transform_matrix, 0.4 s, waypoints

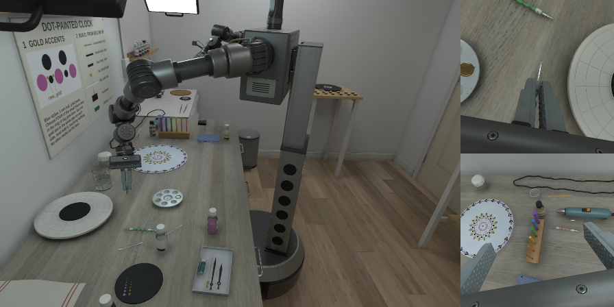R 542 -193 1130, 55 44 -71, 62 -78 0, 110. L 448 545 829, -29 47 -83, 84 54 1, 6. Base. Camera -170 1241 1436, 26 -85 -46, -95 -32 5
right matrix: 0.553 0.622 0.555 0.542 0.441 -0.783 0.438 -0.193 0.707 0.003 -0.708 1.130; gripper: 0.110
left matrix: -0.457 0.840 -0.293 0.448 0.696 0.542 0.471 0.545 0.555 0.011 -0.832 0.829; gripper: 0.006
base: 0.000 0.000 0.000

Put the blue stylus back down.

right matrix: 0.557 0.614 0.559 0.542 0.432 -0.789 0.437 -0.193 0.709 -0.002 -0.705 1.130
left matrix: -0.410 0.848 -0.335 0.442 0.648 0.529 0.547 0.596 0.642 0.007 -0.767 0.784; gripper: 0.000
